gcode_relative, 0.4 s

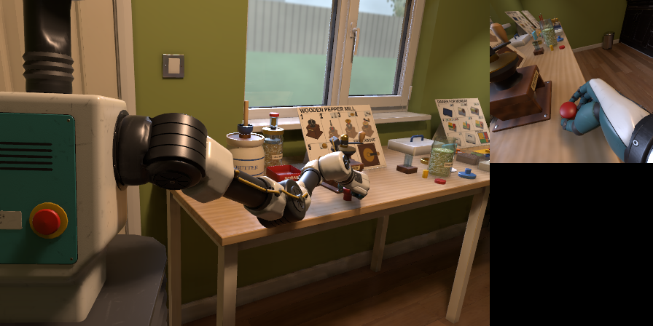R 636 -702 38, 71 -2 -71, -3 -100 0, 22, tips 15 20 124, 15 70 125, 6 43 74, -10 40 66, -21 39 59. Base. Camera -515 -254 461, 96 -7 -28, -6 -100 4

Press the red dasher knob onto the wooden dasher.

G91 G1 X0.0 Y0.0 Z0.0 A0.0 B0.0 C0.0 S5.2
M100 (thumb) 0.6 9.5 -2.4
M100 (index) 1.4 -7.8 -1.7
M100 (middle) 0.1 0.1 -4.2
M100 (ring) 0.1 0.0 -3.8
M100 (little) 0.8 0.5 -2.8
